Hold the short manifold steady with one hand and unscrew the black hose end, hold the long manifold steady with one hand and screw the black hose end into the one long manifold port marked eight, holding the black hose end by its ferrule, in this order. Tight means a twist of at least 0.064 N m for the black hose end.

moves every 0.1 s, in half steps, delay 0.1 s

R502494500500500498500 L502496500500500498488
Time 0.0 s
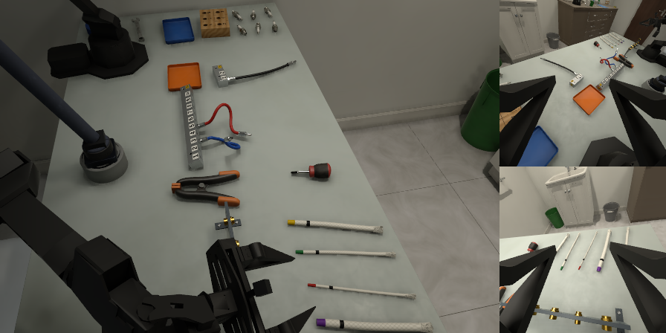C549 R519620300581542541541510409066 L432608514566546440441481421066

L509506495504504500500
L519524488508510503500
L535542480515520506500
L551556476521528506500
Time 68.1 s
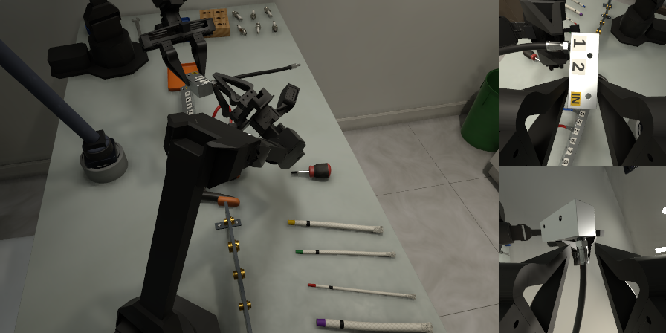C549 R482605397429449549525417450035 L471613398536571440413502450030

hold
R500484498497500494500
R498478496480500482500
R498472496459502467500
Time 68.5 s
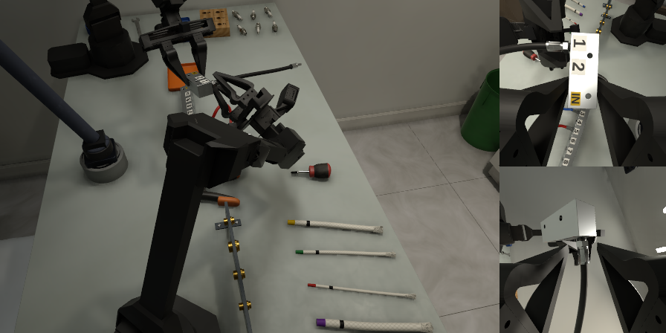C549 R482606398428452551525415454035 L471613398536571440413502450030

R499462494443504451500
R497462494432504442500
R494470495425502437500
R494472495421502435500
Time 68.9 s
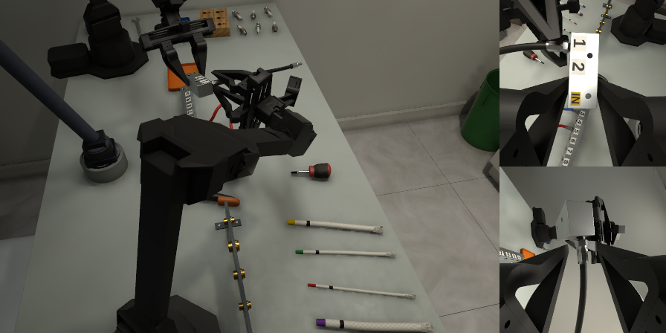C549 R481606398421493560502400492035 L471613398536571440413502450030

R496474496421502433500
R499482494419502434500
R501496494417498436500
R503500494414498438500
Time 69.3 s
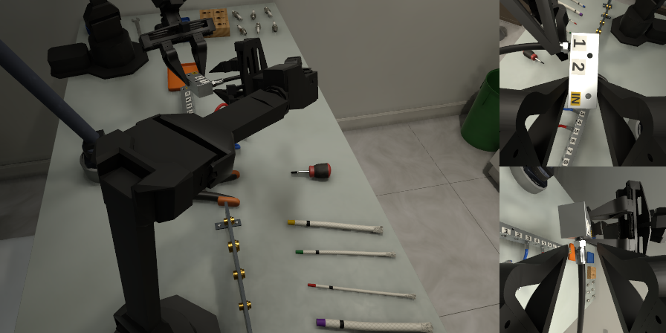C549 R481609397426547549473413542035 L471613398536571440413502450030

R505496493415496436500
R507500493412496438500
R509498491413498436500
R509494491420498441500
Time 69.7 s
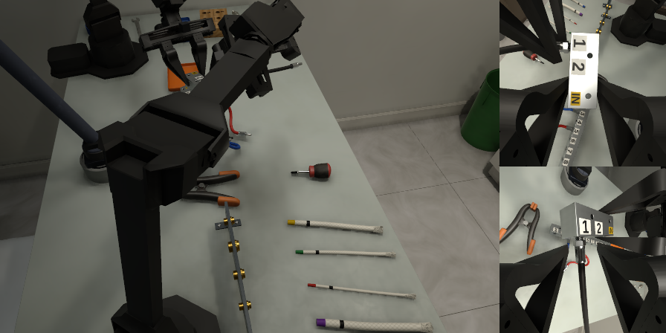C549 R482609396448584515450456575035 L471613398536571440413502450030

R507490491433498450500
R505490494454498465500
R500490496474500479500
hold
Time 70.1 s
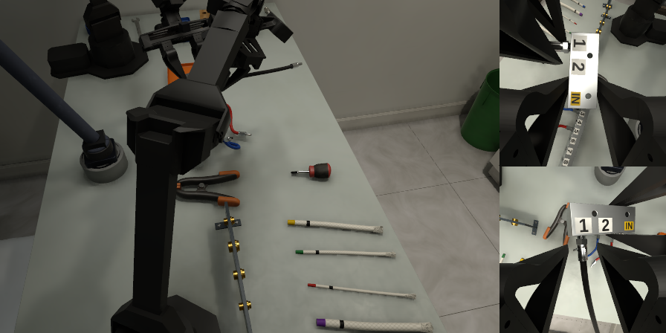C549 R483610395468594486444493582035 L471613398536571440413502450030

hold
R500490500
hold
hold
R498490500502498498465
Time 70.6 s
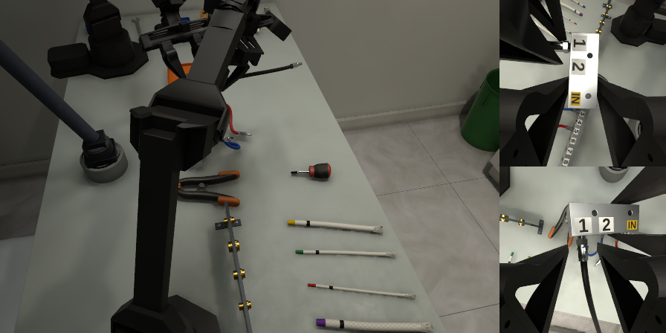C549 R484610394469594484444496583035 L471613398536571440413502450030

hold
hold
hold
hold
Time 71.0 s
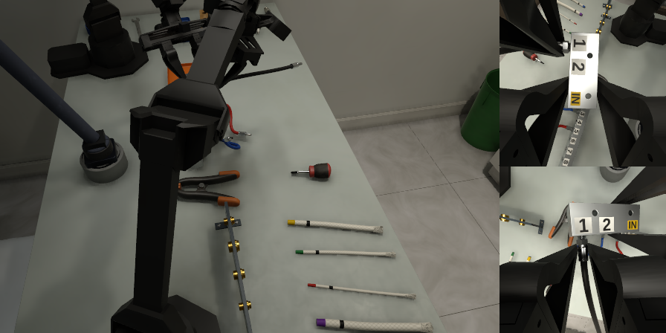C549 R484610394470594484444496582011 L471613398536571440413502450030

hold
R496482500513500506500
R490470497530500516500
R488464499553500528500
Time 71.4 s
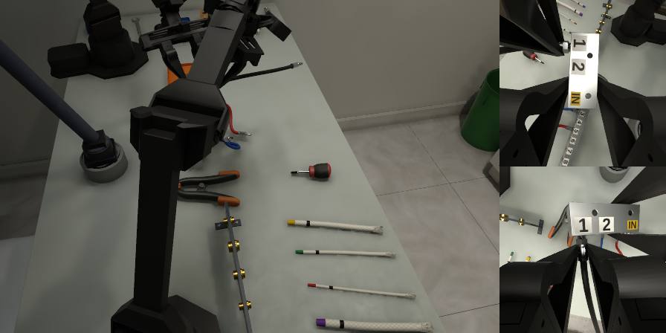C549 R483610395467593486443492582010 L471613398536572440414501450030

R486460500576500541500
R485458504591500549500
R485458506599502554500
R485456506600504556500
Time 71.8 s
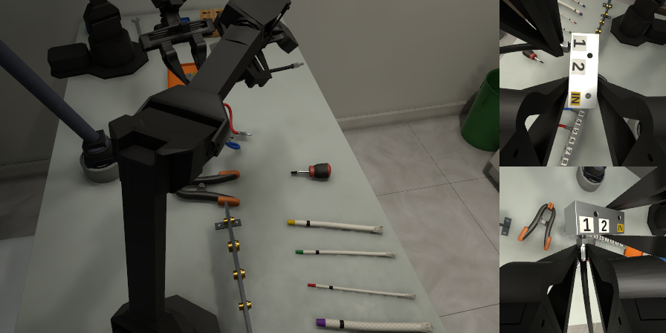C549 R483610396445581520451448570010 L471613398536572440414501450030

R487454507602504556500
R489458507600504558500
R491468507598504561500
R495474507595504563500
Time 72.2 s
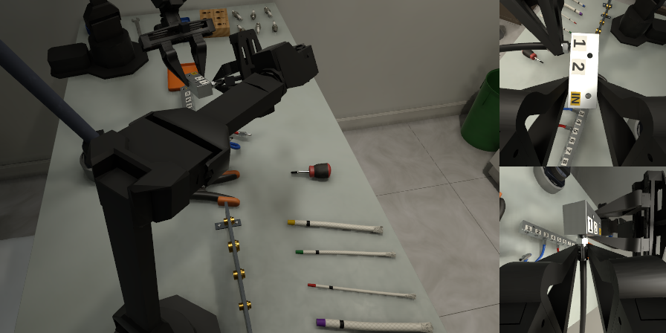C549 R482609397425540552474409532010 L471613398536572440413501450030

R497474506595504563500
R497474506595504563500
R496476504593502563500
R494476503588502558500
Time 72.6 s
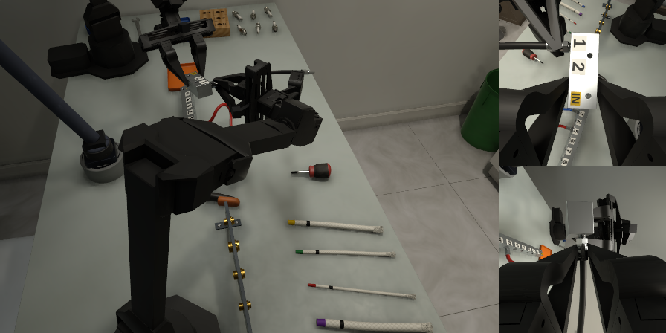C549 R482607397421486560504402482010 L471613398536571440413502450030

R494474503575500547500
R494474503556500535500
hold
R491478505519498510525
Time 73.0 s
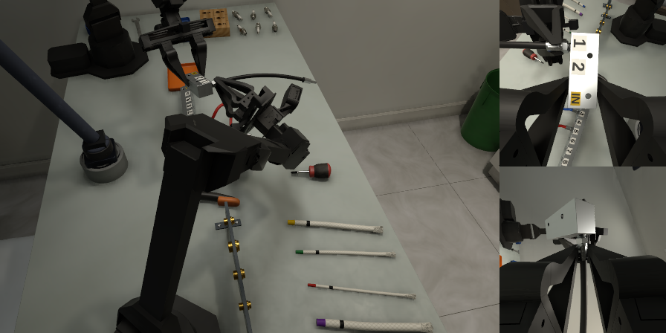C549 R483606397429451551523416452010 L471613398536571440413501450030

hold
hold
R498488500
hold
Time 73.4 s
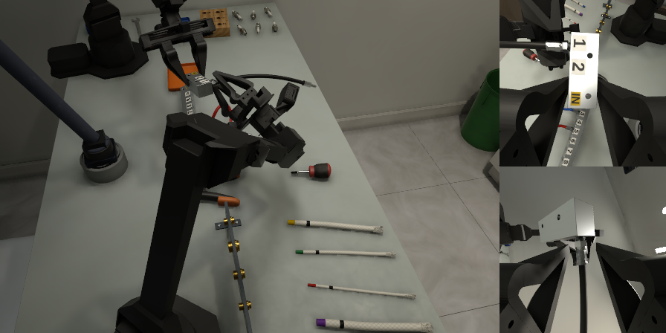C549 R482604397429449549525417450035 L471613398536571440413502450030

hold
R500486498497500494500
R499480494480500482500
R499476494459502467500
R501464494443504451500
